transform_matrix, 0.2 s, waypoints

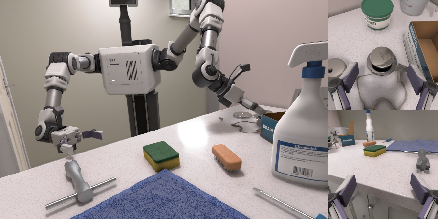R 707 118 25, 31 95 1, 95 -31 0, 96. L 477 627 64, -20 78 -59, 97 25 1, 88. Camera 1187 478 262, -94 -23 -26, -22 97 -6
right matrix: 0.001 0.951 0.310 0.707 -0.007 -0.310 0.951 0.118 1.000 -0.003 0.007 0.025; gripper: 0.096
left matrix: -0.156 0.968 -0.197 0.477 0.574 0.251 0.779 0.627 0.804 0.009 -0.595 0.064; gripper: 0.088

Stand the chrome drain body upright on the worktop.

right matrix: 0.002 0.950 0.311 0.706 -0.006 -0.311 0.950 0.118 1.000 -0.004 0.005 0.026
left matrix: -0.184 0.974 -0.132 0.493 0.788 0.226 0.572 0.586 0.587 0.002 -0.810 0.069; gripper: 0.048
